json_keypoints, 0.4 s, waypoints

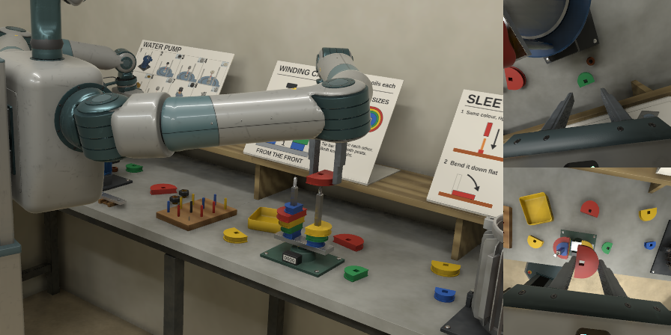R 596 -284 227, 0 0 -100, 26 -97 0, 53. L 572 609 113, 15 0 -99, -6 100 0, 66. Base. Camera -483 -1405 707, 58 76 -29, 80 -60 5
{"right": {"points": [596.0, -284.1, 347.3, 586.4, -248.9, 227.3, 605.1, -319.4, 227.2]}, "left": {"points": [554.2, 608.4, 231.6, 569.2, 651.9, 112.7, 574.3, 565.9, 113.1]}, "base": [0.0, 0.0, 0.000]}

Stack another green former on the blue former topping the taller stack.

{"right": {"points": [595.6, -284.5, 347.5, 587.3, -254.0, 227.6, 603.5, -315.0, 227.5]}, "left": {"points": [552.3, 607.9, 176.0, 568.3, 652.2, 57.5, 573.4, 566.2, 57.4]}, "base": [-0.1, -0.3, 0.000]}
